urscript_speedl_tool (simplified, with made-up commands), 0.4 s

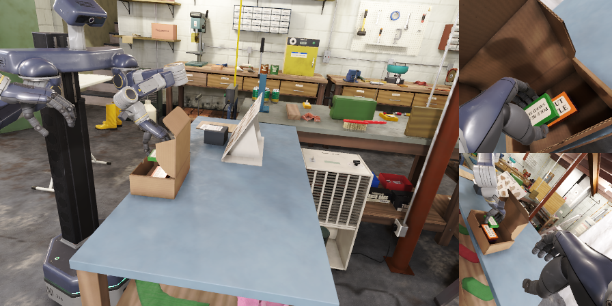R -433 265 743, 30 94 17, 81 -35 47, 50, tips 15 14 124, 21 79 125, 4 80 125, -13 80 121, -27 82 109. L -247 465 1055, 0 100 1, -100 0 7, 46, tips 16 -17 124, 21 -77 125, 4 -77 125, -12 -77 121, -28 -74 110. Base. Camera 575, 3 38 92, 100 -7 0

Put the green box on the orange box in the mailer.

right: speedl(in_tool([0.000, 0.000, 0.000, 0.00, 0.00, 0.00]), a=5)
right: rq_move(122)
right: set_thumb([0.000, 0.000, 0.000])
right: set_index([0.000, 0.000, 0.000])
right: set_middle([0.000, 0.000, 0.000])
right: set_ring([0.000, 0.000, 0.000])
right: set_little([0.000, 0.000, 0.000])
left: speedl(in_tool([0.028, -0.038, 0.121, 0.00, 0.00, 0.04]), a=5)
left: rq_move(173)
left: set_thumb([0.000, 0.000, 0.000])
left: set_index([0.000, 0.000, 0.000])
left: set_middle([0.000, 0.000, 0.000])
left: set_ring([0.000, 0.000, 0.000])
left: set_little([0.000, 0.000, 0.000])
set_base([0.000, 0.000, 0.000])
